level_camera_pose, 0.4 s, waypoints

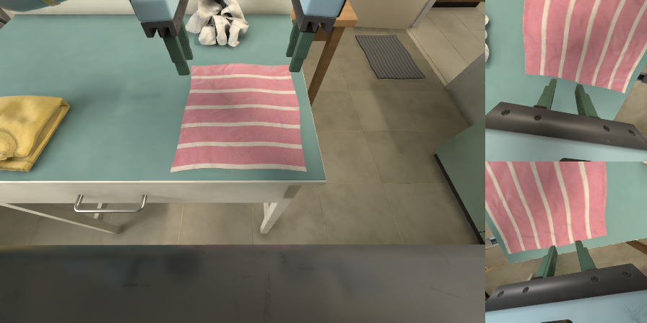R 99 237 353, -8 100 -3, 0 3 100, 36. L -111 242 350, 7 100 -2, -1 -2 -100, 37. Base. Head 0 62. Camera 1132, 0 88 47, 100 0 0
R525559338492600497500503600036 L472561337507600498499498400037 B500500500 E500500

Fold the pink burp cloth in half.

R524570358494600497501503600036 L472570357505600497499497400037
